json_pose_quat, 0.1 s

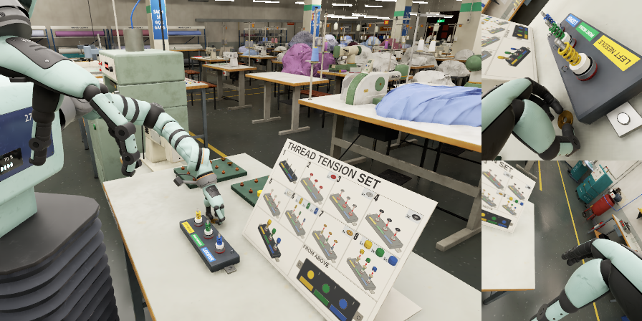R 467 -310 1225, 0 0 -100, 100 0 0, 81, tips 13 -10 103, 18 89 104, 3 90 105. L 452 253 797, -1 0 -100, -75 66 1, 10, tips 14 -23 90, 15 -54 91, 5 -37 60. Base. Camera 664 -575 1336, -14 92 -37, 99 15 -1
{"right": {"position": [0.467, -0.310, 1.225], "rotation": [0.001, -0.707, -0.707, -0.001], "gripper": 0.081, "thumb": [0.013, -0.010, 0.103], "index": [0.018, 0.089, 0.104], "middle": [0.003, 0.090, 0.105]}, "left": {"position": [0.452, 0.253, 0.797], "rotation": [0.002, 0.410, -0.912, -0.003], "gripper": 0.010, "thumb": [0.014, -0.023, 0.090], "index": [0.015, -0.054, 0.091], "middle": [0.005, -0.037, 0.060]}, "base": [0.000, 0.000, 0.000]}

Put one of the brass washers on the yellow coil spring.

{"right": {"position": [0.467, -0.309, 1.225]}, "left": {"position": [0.452, 0.253, 0.795], "gripper": 0.000, "thumb": [0.014, -0.025, 0.090], "index": [0.015, -0.049, 0.090], "middle": [0.005, -0.037, 0.056]}}
